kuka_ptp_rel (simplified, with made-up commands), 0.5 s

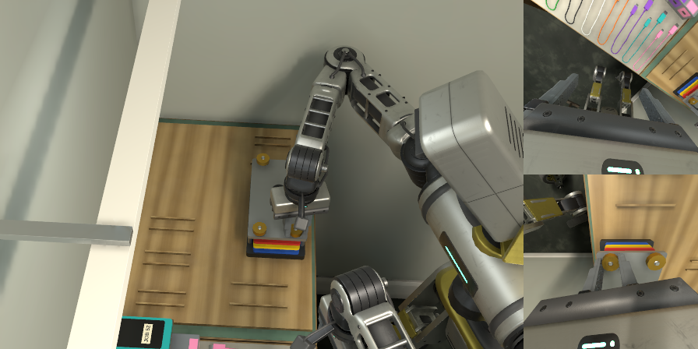R joints 63 84 -64 141 -93 91 154, 275 -287 921, 0 0 -100, 99 -13 0, 27. L joints 109 30 -82 112 -68 100 -95, 347 75 1076, 0 0 -100, 0 -100 0, 110. Torso joints 387. Base. Camera 655 486 2103, -23 -60 -76, -95 31 4

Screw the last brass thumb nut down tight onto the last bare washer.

R: PTP_REL {A1 -0.42, A2 0.04, A3 0.40, A4 0.01, A5 0.01, A6 0.01, A7 10.09}
R: GRIP(38.0)
